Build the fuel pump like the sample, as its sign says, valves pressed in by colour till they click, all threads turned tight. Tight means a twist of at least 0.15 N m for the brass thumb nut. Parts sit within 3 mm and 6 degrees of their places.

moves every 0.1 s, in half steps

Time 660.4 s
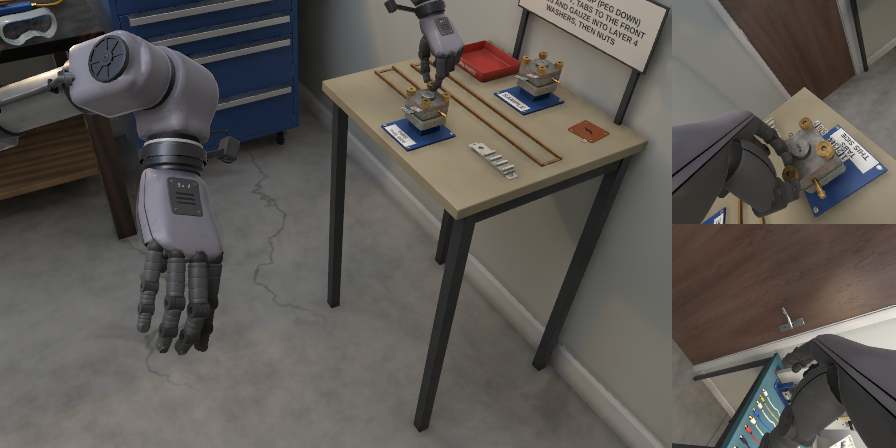C542 R456631356464587466556490418096t515488623i526605624m505606625r484606622l460602603e378603402 L554677563500600500453500588009t518469622i522435625m505455563r488457556l472460551e490571593

L507460493500504500500t500498499
L512450481500510500500t499503501i500499500m500501504r500502504l500501503
L524468456500520500500t497506502i500498501m500501507r500503506l501502505
L535494435500528500500m500501509r500503507l501502506
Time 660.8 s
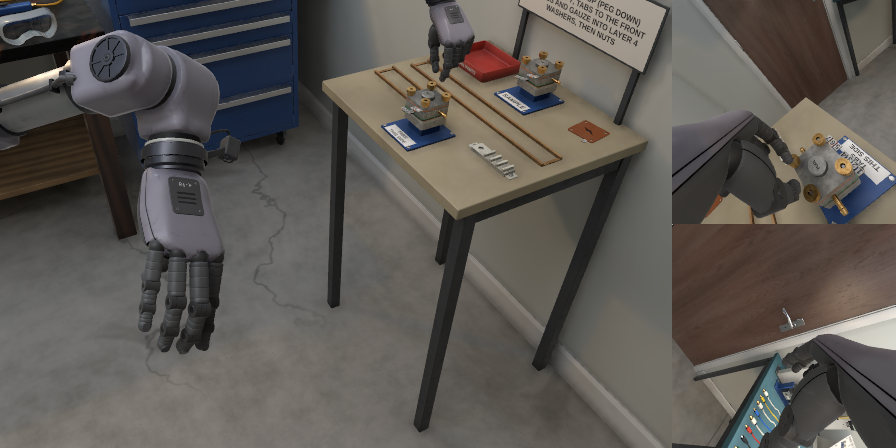C542 R456631357464587466556490418096t515488623i526605624m505606625r484606622l460602603e378603402 L558670557500600500463500593012t517472623i522434625m505457568r489459560l473462555e494564595

L527518444500524500500t498504502i500498501r500501505l500501505
L516524471500514500500i500499500m500500504r500500504
L505518494m500500502l500500502
Lm500500502r500500502
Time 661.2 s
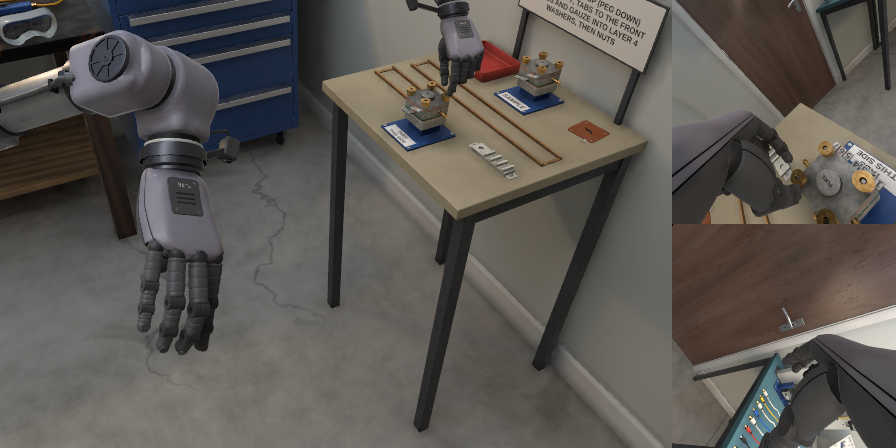C542 R456631356464587465556490418096t515488623i526605624m505606625r484606622l460602603e378603402 L561673551500600500471500596015t515474625i522433625m505457573r489460565l473462559e493577588

hold
hold
L500510500
L500522500
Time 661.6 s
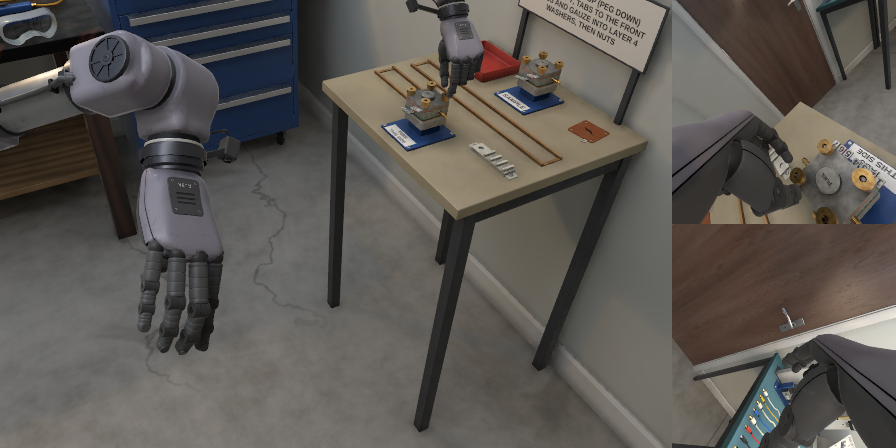C542 R456631356464587466556490418096t515488623i526605624m505606625r484606622l460602603e378603402 L561675551500600500471500596015t515474625i522433625m505457574r489460566l473462559e493578587

L498524498
L498520500
hold
L500504500
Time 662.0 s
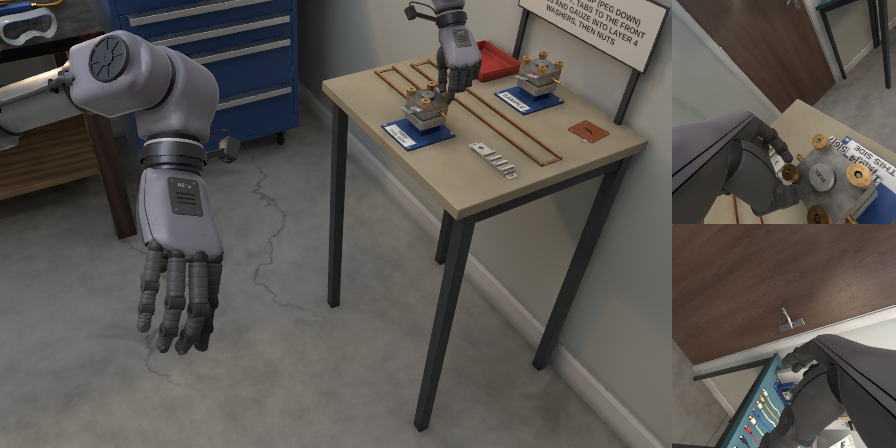C542 R456631356464587466556490418096t515488623i526605624m505606625r484606622l460602603e378603402 L561678551500600500471500596015t515474625i522433625m505457574r489460566l473462559e493582584

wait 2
Lt500497500i500501500
Lt500494500i500505500
hold
Lt500495500i500505500
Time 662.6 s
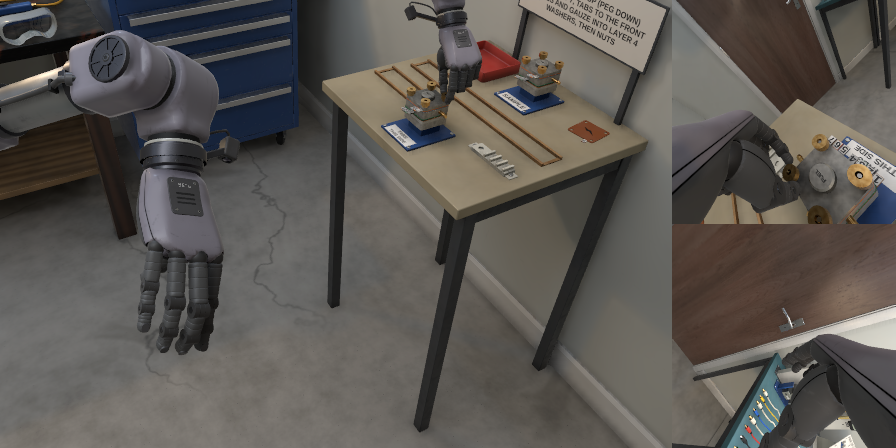C542 R456631356464587466556490418096t515488623i526605624m505606625r484606622l460602603e378603402 L561678551500600500471500596009t515470625i522436626m505457574r489460566l473462559e493582584

Li500505500
Lt500498499i500501499
Lt502478492i499520491m500500498r500500498l500500499
Lt505459479i497537478m500500497r500500497l500500497
Lt508449466i496547465m500500497
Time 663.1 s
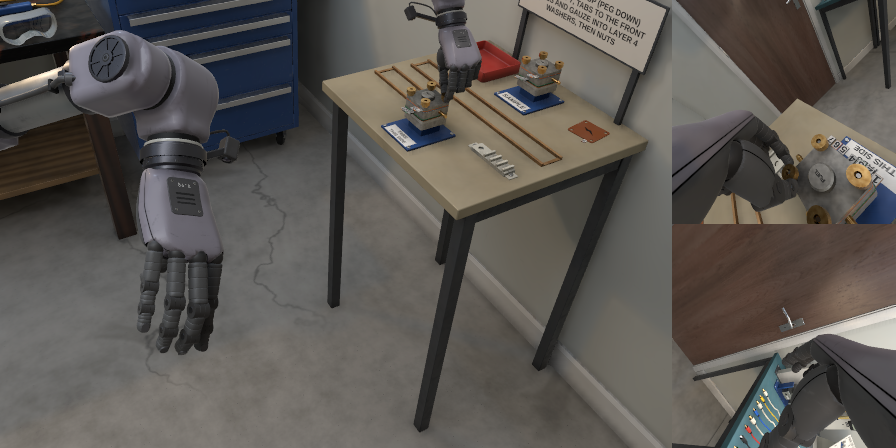C542 R456631356464587466556490418096t515488623i526605624m505606625r484606622l460602603e378603402 L561678551500600500471500596005t515467624i522439625m505457573r489460565l473462559e493582584

Lt508454472i496542471m500500497r500500497
Lt512452468i496544466m500500497r500500497l500500498
Lt517456470i496545465m500500497l500500498
L506498500500504500500m500500497r500500497l500500498
